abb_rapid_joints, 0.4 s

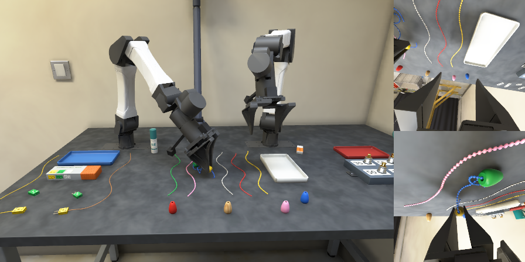R joints 48 8 125 3 79 -11, 321 20 33, 32 62 -72, -89 45 0, 19. L joints 28 -14 112 62 103 27, 292 195 143, 40 3 -92, -3 100 3, 75. Camera 957 -23 378, -94 2 -33, 2 100 -1
T_ROB_R: MoveAbsJ [47.6,8.5,125.4,2.8,79.3,-11.2], vmax, fine, tool0;
T_ROB_R: g_MoveTo 18.6;
T_ROB_L: MoveAbsJ [28.5,-14.1,112.1,61.9,102.7,27.4], vmax, fine, tool0;
T_ROB_L: g_MoveTo 75.0;

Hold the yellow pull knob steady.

T_ROB_R: MoveAbsJ [47.3,9.2,125.4,2.2,79.2,-11.4], vmax, fine, tool0;
T_ROB_R: g_MoveTo 16.0;
